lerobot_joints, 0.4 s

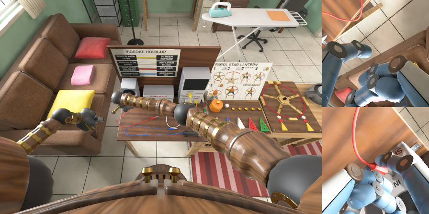R joints -16 45 -72 55 21 -71 78, 658 243 64, 38 -3 -92, 92 -4 38, 0, tips 0 22 146, 14 0 181, 0 -24 103, -15 0 182. L joints 105 61 -124 117 49 -55 27, 488 428 143, 34 -18 -92, -94 -6 -33, 0, tips 0 -22 146, 22 0 179, 0 25 103, -23 0 179. Torso joints 581. Base. Head 0 60. Camera 102 6 1009, 49 0 -87, 0 -100 0
{"right_j1.pos": -16.3, "right_j2.pos": 44.9, "right_j3.pos": -71.9, "right_j4.pos": 55.0, "right_j5.pos": 20.7, "right_j6.pos": -71.4, "right_j7.pos": 78.3, "right_grip.pos": 0, "right_thumb_x.pos": 0.0, "right_thumb_y.pos": 22.4, "right_thumb_z.pos": 146.3, "right_index_x.pos": 14.4, "right_index_y.pos": -0.3, "right_index_z.pos": 180.9, "right_middle_x.pos": 0.0, "right_middle_y.pos": -23.9, "right_middle_z.pos": 102.9, "right_ring_x.pos": -14.6, "right_ring_y.pos": 0.0, "right_ring_z.pos": 181.5, "left_j1.pos": 104.7, "left_j2.pos": 61.1, "left_j3.pos": -123.6, "left_j4.pos": 116.6, "left_j5.pos": 48.9, "left_j6.pos": -55.0, "left_j7.pos": 26.8, "left_grip.pos": 0, "left_thumb_x.pos": 0.0, "left_thumb_y.pos": -22.1, "left_thumb_z.pos": 146.5, "left_index_x.pos": 22.2, "left_index_y.pos": 0.0, "left_index_z.pos": 178.7, "left_middle_x.pos": 0.0, "left_middle_y.pos": 24.6, "left_middle_z.pos": 102.5, "left_ring_x.pos": -22.6, "left_ring_y.pos": -0.1, "left_ring_z.pos": 178.9, "t1.pos": 581.3, "forward.pos": 0.0, "left.pos": 0.0, "turn_left.pos": 0.0, "pan.pos": 0.0, "tilt.pos": 60.2}

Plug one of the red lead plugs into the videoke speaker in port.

{"right_j1.pos": -17.2, "right_j2.pos": 45.7, "right_j3.pos": -71.0, "right_j4.pos": 52.4, "right_j5.pos": 21.4, "right_j6.pos": -70.1, "right_j7.pos": 77.2, "right_grip.pos": 0, "right_thumb_x.pos": 0.0, "right_thumb_y.pos": 28.3, "right_thumb_z.pos": 138.9, "right_index_x.pos": 2.3, "right_index_y.pos": -1.1, "right_index_z.pos": 174.4, "right_middle_x.pos": 0.0, "right_middle_y.pos": -24.8, "right_middle_z.pos": 110.1, "right_ring_x.pos": -1.7, "right_ring_y.pos": 0.8, "right_ring_z.pos": 174.6, "left_j1.pos": 104.6, "left_j2.pos": 61.1, "left_j3.pos": -123.6, "left_j4.pos": 116.6, "left_j5.pos": 48.9, "left_j6.pos": -55.0, "left_j7.pos": 26.8, "left_grip.pos": 0, "left_thumb_x.pos": 0.0, "left_thumb_y.pos": -28.2, "left_thumb_z.pos": 139.1, "left_index_x.pos": 22.2, "left_index_y.pos": 0.3, "left_index_z.pos": 177.8, "left_middle_x.pos": 0.0, "left_middle_y.pos": 25.5, "left_middle_z.pos": 111.3, "left_ring_x.pos": -22.6, "left_ring_y.pos": -0.1, "left_ring_z.pos": 178.9, "t1.pos": 581.3, "forward.pos": 0.0, "left.pos": 0.0, "turn_left.pos": 0.0, "pan.pos": 0.2, "tilt.pos": 60.2}
